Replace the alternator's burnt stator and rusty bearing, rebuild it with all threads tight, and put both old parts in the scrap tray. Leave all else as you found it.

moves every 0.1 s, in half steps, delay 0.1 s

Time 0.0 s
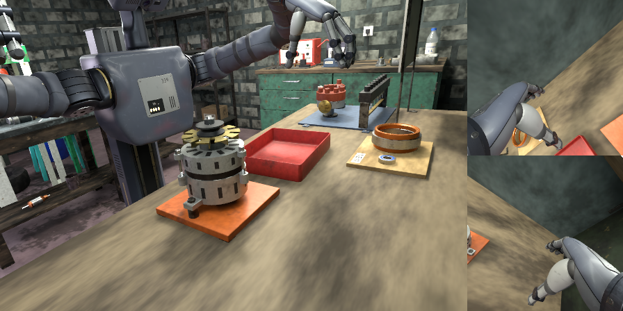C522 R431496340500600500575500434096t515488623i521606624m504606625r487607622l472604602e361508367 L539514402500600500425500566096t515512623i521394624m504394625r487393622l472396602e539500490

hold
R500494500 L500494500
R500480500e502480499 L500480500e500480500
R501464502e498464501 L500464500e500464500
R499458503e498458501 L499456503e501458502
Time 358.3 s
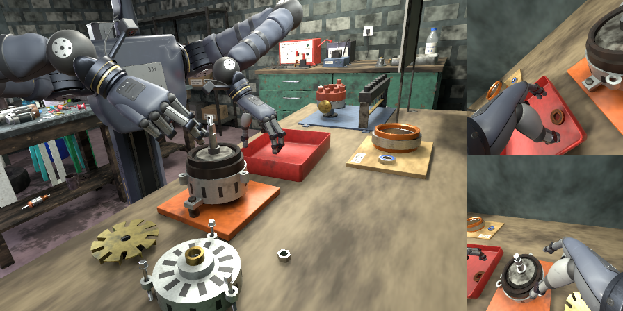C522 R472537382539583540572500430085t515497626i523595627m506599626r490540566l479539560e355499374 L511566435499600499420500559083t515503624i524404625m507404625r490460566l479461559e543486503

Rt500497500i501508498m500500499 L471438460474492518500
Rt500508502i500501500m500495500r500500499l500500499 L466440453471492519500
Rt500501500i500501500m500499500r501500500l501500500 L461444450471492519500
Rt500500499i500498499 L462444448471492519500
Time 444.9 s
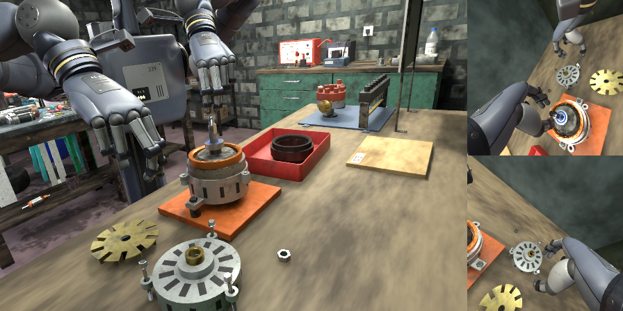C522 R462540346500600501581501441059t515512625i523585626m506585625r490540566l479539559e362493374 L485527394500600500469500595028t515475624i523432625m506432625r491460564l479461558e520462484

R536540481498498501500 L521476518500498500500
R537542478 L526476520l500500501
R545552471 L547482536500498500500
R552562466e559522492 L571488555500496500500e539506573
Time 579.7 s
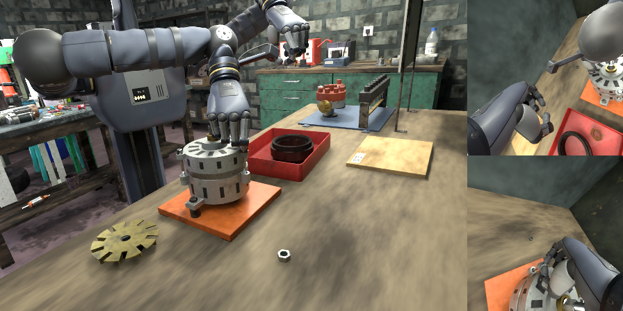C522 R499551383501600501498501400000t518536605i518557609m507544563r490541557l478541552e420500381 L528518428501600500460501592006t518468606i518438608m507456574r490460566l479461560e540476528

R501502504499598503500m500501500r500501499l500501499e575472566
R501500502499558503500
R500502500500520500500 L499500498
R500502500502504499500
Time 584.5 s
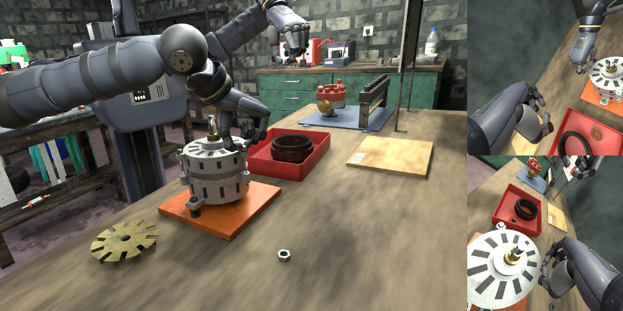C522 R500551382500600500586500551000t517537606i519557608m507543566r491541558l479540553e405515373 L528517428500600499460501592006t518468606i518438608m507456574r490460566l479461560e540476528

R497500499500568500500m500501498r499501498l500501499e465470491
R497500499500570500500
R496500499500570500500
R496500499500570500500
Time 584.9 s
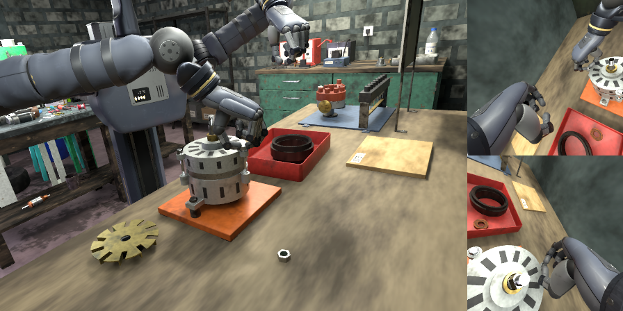C522 R500551382500600500600500502000t517537606i519557608m507544563r490542556l478541551e397510371 L528517428500600499460501592006t518468606i518438608m507456574r490460566l479461560e540476528

R496500501502570499500
R496500501500570500500e520472508
R496500501501568502500
R496500501501568502500
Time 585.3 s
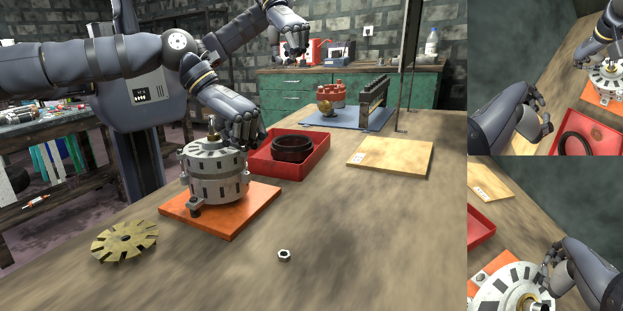C522 R500551382501600500588499452000t517537606i519557608m507544563r490542556l478541551e398504372 L528518428500600500460501592006t518468606i518438608m507456574r490460566l479461560e540476528

R498500501501570502500
R499500503500570500500e552478521
R497500503500570500500
R499500503501570502500
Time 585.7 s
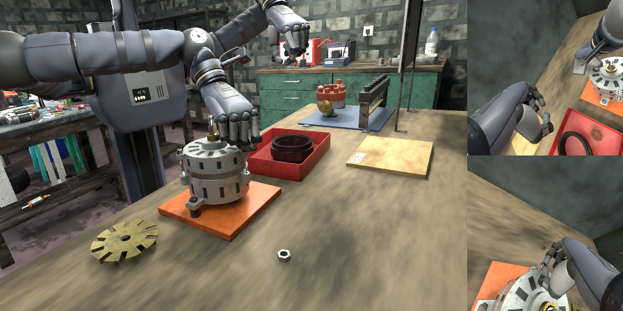C522 R499551382501600500552499414000t517537606i519557608m507544563r490542556l478541551e408500375 L528517428501600499460501592006t518468606i518438608m507456574r490460566l479461560e540476528

R499500503501570502500
R499500503500568500500
R499500503502568499500e554500532
R499500503502558499500e545490531
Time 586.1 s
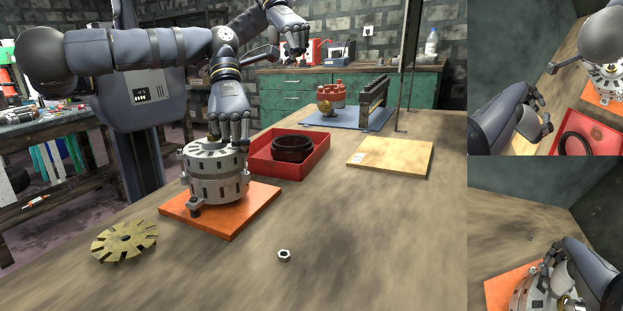C522 R499551383500600500502500400000t517537606i519557608m507544563r490542556l478541551e420500381 L528517428500600499460501592006t518468606i518438608m507456574r490460566l479461560e540476528

R499500503500532500500
hold
hold
hold
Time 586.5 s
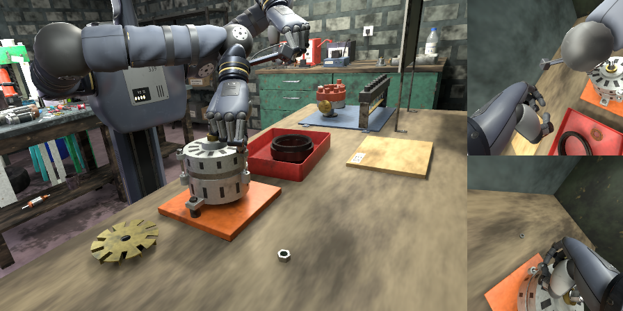C522 R499551383500600500481500402000t517537606i519557608m507544563r490542556l478541551e426498386 L528518427500600500460501592006t518468606i518438608m507456574r490460566l479461560e540476528

Rt502511494i502488493r500501500
Rt500502499i500498499r500500499
Rt500499500i500501500r500499500
Rt500497500i501503500r500499500
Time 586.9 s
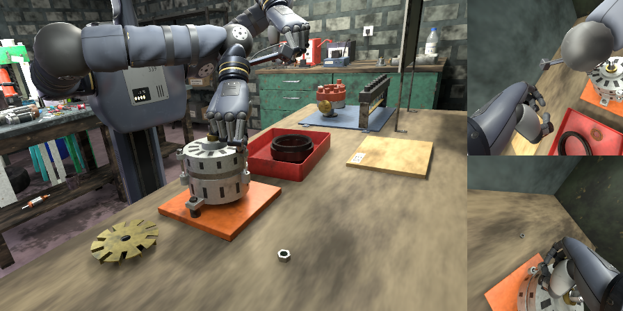C522 R499551383500600500481500402000t517536606i518557609m507544563r490542556l478541551e426498386 L528518428500600499460501592006t518468606i518438608m507456574r490460566l479461560e540476528

Rt500496500i500504500
Rt500496500r500501500
Rt500498500i499503499m500500502r500500502l500499502
Rm500499506r500498503
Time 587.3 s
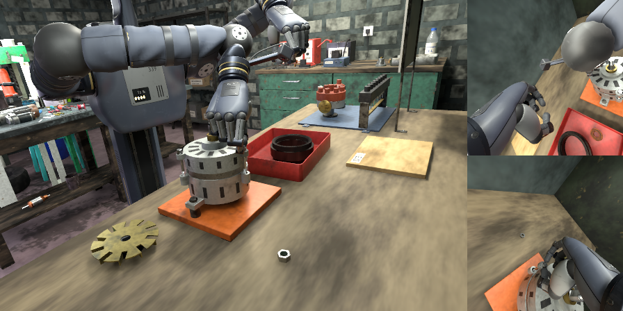C522 R499551383500600500481500402006t517532606i519561609m507544564r490542556l478541551e426498386 L528517428500600499460501592006t518468606i518438608m507456574r490460566l479461560e540476528

Rm500499507r500499505l500499505
Rm500500506l501499503
Ri500499500m500500505r500500502
Rr500500502l500500502
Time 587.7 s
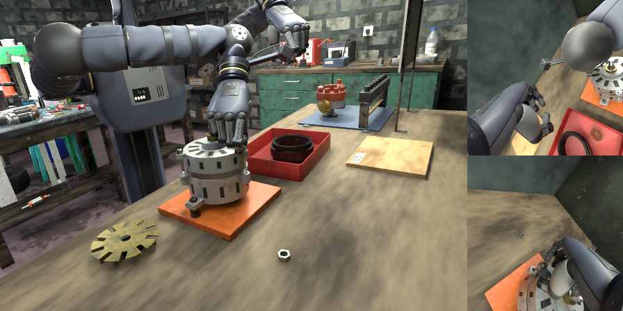C522 R499551383500600500481500402006t517532606i518563608m507543571r490540562l478540556e426498385 L528517428500600499460501592006t518468606i518438608m507456574r490460566l479461560e540476528

Rr500500502l500500503
Rr500501503l501499503
R500498500r500500502l501500502
R500498500500482500500r500500502
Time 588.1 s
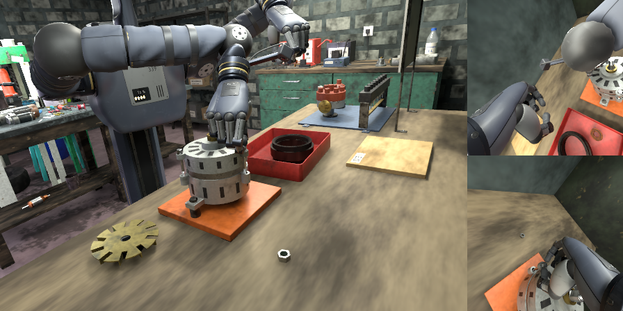C522 R499551383500600500481500402006t517532606i518562608m507543574r490541564l479539559e426498385 L528517428500600499460501592006t518468606i518438608m507456574r490460566l479461560e540476528

R499498498500440500500
R499500496500406500500e425494457
R499500496500394500500
R499498498499392498500e411508460
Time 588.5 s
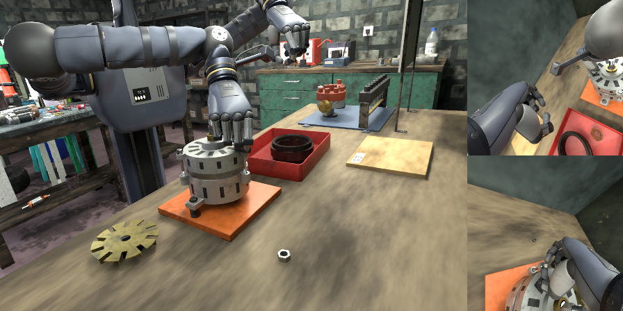C522 R499551383500600500530500405006t517532606i518562608m507543574r490540566l479539560e417498380 L528517428500600499460501592006t518468606i518438608m507456574r490460566l479461560e540476528

R502498499499390498500
R502498499500394500500e431524474
R502500499502404499500e447516483
R502500499501412497500
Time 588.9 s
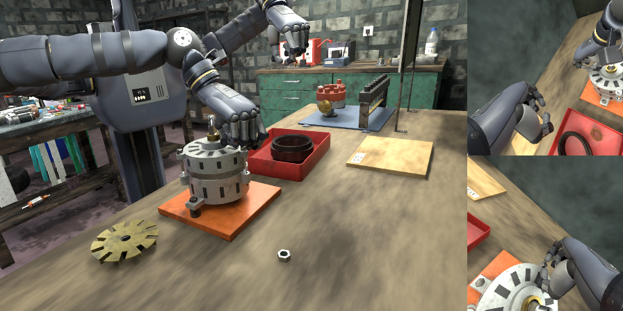C522 R499550382499600500589501455006t517532606i518562608m507543574r490540566l479539560e401501373 L528517428500600499460501592006t518468606i518438608m507456574r490460566l479461560e540476528

R503500497501416497500
R504500499502416499500
R504500499500414500500
R503500501497410499500e545560507
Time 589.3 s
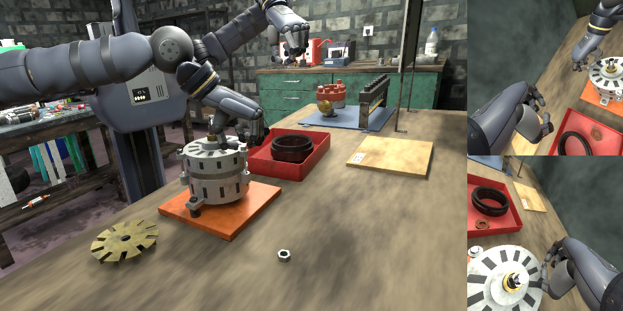C522 R500550382499600501598500517006t517532606i518562608m507543574r490540566l479539560e397507371 L528517428500600499460501592006t518468606i518438608m507456574r490460566l479461560e540476528

R503500501499406498500
R501502502500416500500
R501500502500434500500
R501502502500444500500
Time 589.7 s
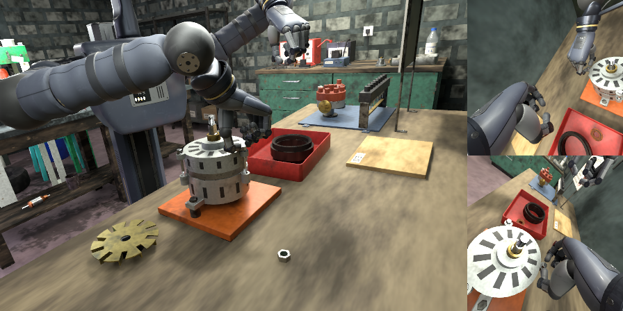C522 R500550382500600500569500573006t517532606i518562608m507543574r490540566l479539560e409516374 L528517427500600499460501592006t518468606i518438608m507456574r490460566l479461560e540476528

R501502502499448498500
R500500500497466499500
R500500500498488501500
hold
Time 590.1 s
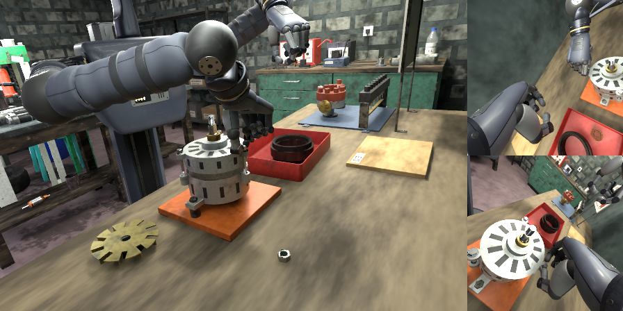C522 R500551383501600500543499590006t517532606i518562608m507543574r490540566l479539560e419516379 L528518428500600499460501592006t518468606i518438608m507456574r490460566l479461560e540476528

hold
Rt500503500i500497500
Rt500505500i500495500
hold
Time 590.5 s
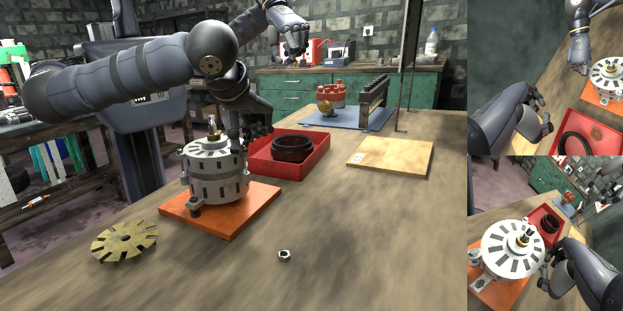C522 R500551383500600500543500590003t517533606i518560608m507543574r490540566l479539560e419516379 L528517428500600499460501592006t518468606i518438608m507456574r490460566l479461560e540476528

Ri500495500
Rt501500499i501497499
Rt501508495i502491494m500500498r500500498l500500498
R499500498t502515490i503485489m500500497r500500497
Rt503517490i504483488m500500497r500500497l501500497
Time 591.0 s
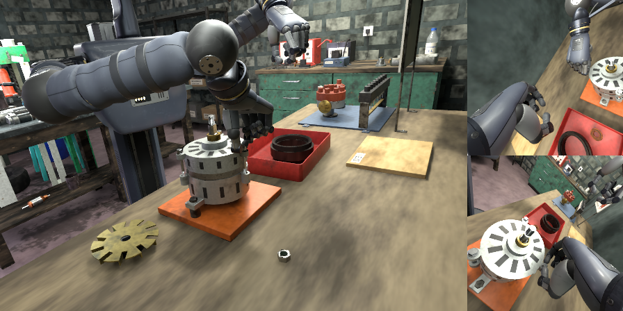C522 R500551383500600500544500590000t517536606i519557608m507543573r490540565l479539559e419516379 L528517428500600499460501592006t518468606i518438608m507456574r490460566l479461560e540476528

R499498498500502500500t502517489i503481487m500500497r500500497
R497498499500526500500t502518489i504481487m500500497r500500497l501500498
R497500499500554500500m500500497r500500497l500500498e443502472
R497500497500566500500m500500497r500500497l500500498
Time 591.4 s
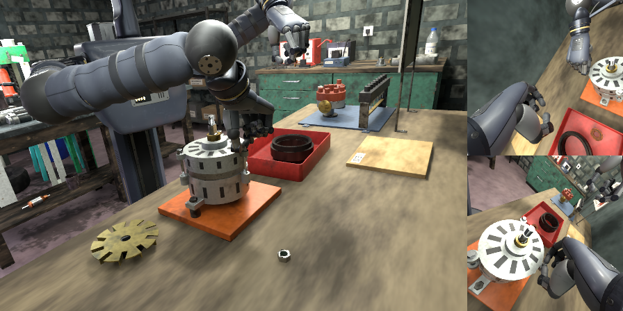C522 R501551383500600500550500586000t519536606i519557608m507543569r490540561l479539556e417517378 L528518428500600499460501592006t518468606i518438608m507456574r490460566l479461560e540476528

R497500497500570500500
R497500499500570500500m500500497r500501497l500501498
R497500499500570500500e448480485
R496500499502570499500
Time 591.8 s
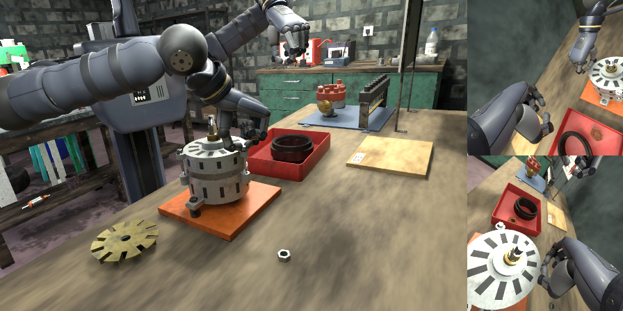C522 R500551382500600500586500551000t518537606i518557608m507543566r490540558l479540554e404516373 L528517428500600499460501592006t518468606i518438608m507456574r490460566l479461560e540476528

R496500499499570498500t501518489m500501498r499501499l500501498
R496500499500568500500
R496500501500568500500
R498500501500570500500m500501500r500502499e503468503
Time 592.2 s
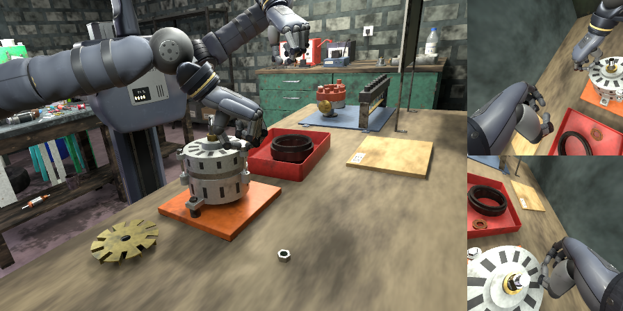C522 R500551382500600500600500501000t518537606i518557609m507544563r490542556l478541551e397510371 L528518428500600499460501592006t518468606i518438608m507456574r490460566l479461560e540476528

R498500501500570500500
R496500501500570500500t501516490i504482487
R498500501500570500500t501514491i504483488m500500499l500501500
R498500501501570502500e544476516
